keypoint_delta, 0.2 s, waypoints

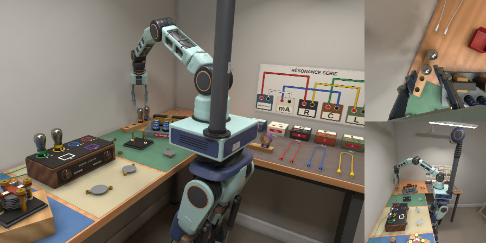R -243 382 1576, -2 98 22, 99 0 11, 54. Base. Camera 536, 1 30 95, 100 -3 0

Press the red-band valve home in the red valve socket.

R500522500
